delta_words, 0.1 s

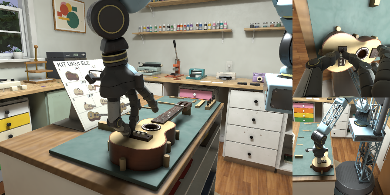R -46 200 534, 14 97 21, 45 -25 86, 4, tips 0 -16 176, 30 107 170, 0 11 178, -30 107 170. Base. Camera 307, 0 22 98, 100 -1 0

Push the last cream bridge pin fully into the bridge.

R right 0 tipaway 0 close 4t500503499i500500500m500494498r500500500
